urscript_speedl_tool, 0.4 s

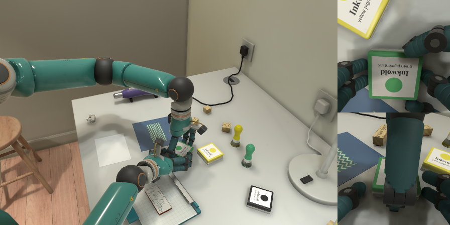R 17 638 606, 48 43 76, 87 -14 -47, 72, tips 0 -45 146, 12 44 147, -12 44 147. L 35 642 630, 2 100 -1, -54 1 -84, 65, tips 0 43 145, 12 -41 147, -12 -39 146. Camera 658, 0 61 79, 100 1 0

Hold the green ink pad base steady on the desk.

speedl(in_tool([-0.007, -0.001, 0.011, 0.00, 0.00, 0.00]), a=5) # right
rq_move(108) # right
set_thumb([0.000, 0.000, 0.000]) # right
set_index([0.000, 0.000, 0.000]) # right
set_middle([0.000, 0.000, 0.000]) # right
speedl(in_tool([-0.001, 0.000, 0.001, -0.01, -0.02, 0.00]), a=5) # left
rq_move(109) # left
set_thumb([0.000, -0.002, 0.001]) # left
set_index([0.000, 0.000, 0.000]) # left
set_middle([0.000, -0.007, -0.001]) # left
